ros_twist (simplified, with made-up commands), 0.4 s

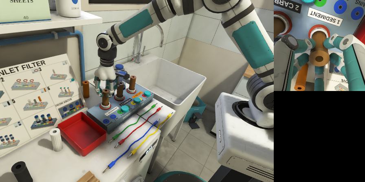R 662 19 135, 0 0 -100, 80 60 0, 36, tips 0 -25 147, 25 -8 147, 16 22 147, -16 22 147, -26 -8 146. Base. Camera 350 576 599, 23 -79 -57, -92 -36 14

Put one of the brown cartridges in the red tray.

twist: {linear: {x: 0.001, y: 0.001, z: -0.004}, angular: {x: 0.00, y: 0.00, z: 0.00}}
gripper: {position: 0.015}
thumb: {thumb_x: 0.000, thumb_y: 0.025, thumb_z: -0.016}
index: {index_x: -0.035, index_y: 0.011, index_z: -0.021}
middle: {middle_x: -0.023, middle_y: -0.029, middle_z: -0.020}
ring: {ring_x: 0.021, ring_y: -0.028, ring_z: -0.020}
little: {little_x: 0.031, little_y: 0.012, little_z: -0.019}
cmd_vel: {linear: {x: 0.000, y: 0.000}, angular: {z: 0.000}}
